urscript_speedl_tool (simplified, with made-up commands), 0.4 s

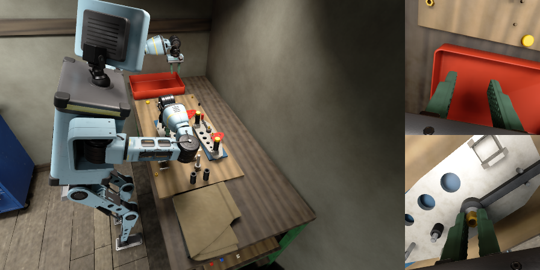R -131 813 910, 0 100 0, 0 0 -100, 13. L -141 700 1454, 0 100 0, -94 0 -33, 40. Base. Camera 903, 6 67 74, 100 -9 0

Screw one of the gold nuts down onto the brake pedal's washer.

right: speedl(in_tool([0.002, -0.001, 0.000, 0.00, 0.02, 1.76]), a=5)
right: rq_move(255)
left: speedl(in_tool([0.000, 0.000, 0.000, 0.00, 0.00, 0.00]), a=5)
left: rq_move(161)
set_base([0.000, 0.000, 0.000])
